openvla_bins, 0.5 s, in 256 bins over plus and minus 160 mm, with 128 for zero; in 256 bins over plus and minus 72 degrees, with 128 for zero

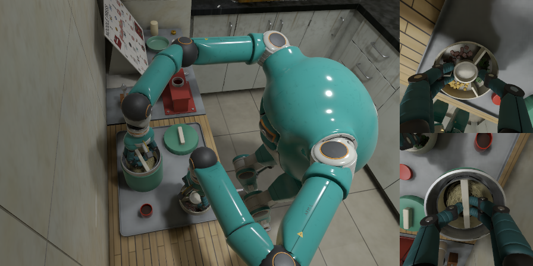R -185 83 860, -11 63 77, -84 36 -41, 5, tips 0 -12 145, 12 10 147, -12 10 147. L -12 208 893, -9 59 81, -67 -63 38, 44, tips 0 31 146, 12 -30 146, -12 -30 146. Base. Camera 869, 8 -59 -80

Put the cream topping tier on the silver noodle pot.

126 142 147 131 130 127 0 128 104 142 128 149 139 128 149 138 128 129 130 128 128 128 48 128 109 121 128 142 124 128 142 124 128 128 128
